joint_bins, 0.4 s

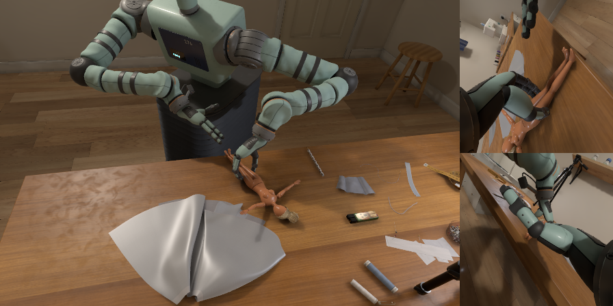R joints 90 16 -75 110 -155 53 -144, 342 236 34, -9 37 -93, 25 91 34, 81, tips 101 26 37, 22 121 82, 4 129 86. L joints -30 67 41 140 81 -65 16, 377 408 16, 11 23 -97, -89 45 0, 30, tips 13 -18 104, 17 -59 105, 3 -62 105. Torso joints 97. Camera 908 651 640, -63 -36 -69, -55 84 6

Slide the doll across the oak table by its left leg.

128 128 128 128 128 128 128 255 128 128 128 128 128 128 128 128 128 135 135 118 138 116 123 152 48 128 128 128 128 128 128 128 128 128 128
